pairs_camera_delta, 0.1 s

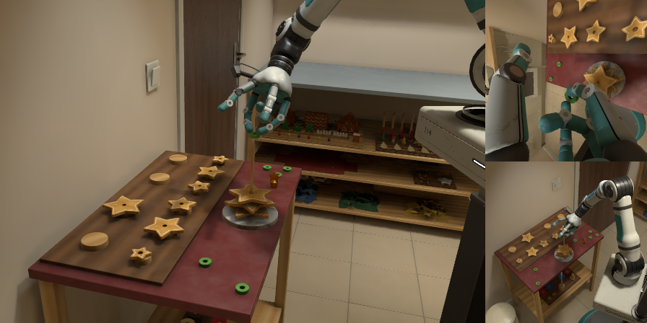R 30 -80 1066, -37 90 -23, 80 44 40, 70, tips 0 -93 146, 15 -5 147, -13 -17 93, -9 12 146, -86 -28 147. Base. Camera 566, 4 -92 -38

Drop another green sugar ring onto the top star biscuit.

position x=+0 y=+2 z=+1 rotation rx=+0.2 ry=+0.0 rz=+0.1 grip=-15 index index_x=-7 index_y=+4 index_z=-4 middle middle_x=+0 middle_y=+0 middle_z=+0 ring ring_x=+6 ring_y=-5 ring_z=-4 little little_x=+0 little_y=+0 little_z=+0
